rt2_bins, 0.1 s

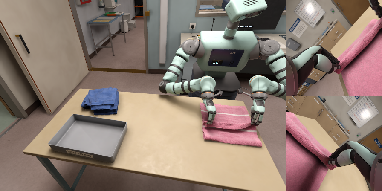R 564 -120 54, 29 1 -96, 95 7 29, 0, tips 12 32 105, 18 43 106, 3 45 106. L 546 85 63, 29 -3 -96, -95 6 -29, 0, tips 13 -30 104, 18 -42 105, 3 -43 106. Base. Camera 1163 -319 653, -78 -18 -60, -19 98 -5

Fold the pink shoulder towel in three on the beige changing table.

0 128 128 128 128 128 128 255 128 128 128 128 128 128 128 128 128 128 128 129 128 128 128 255 128 128 128 128 128 128 128 128 128 128 128 128
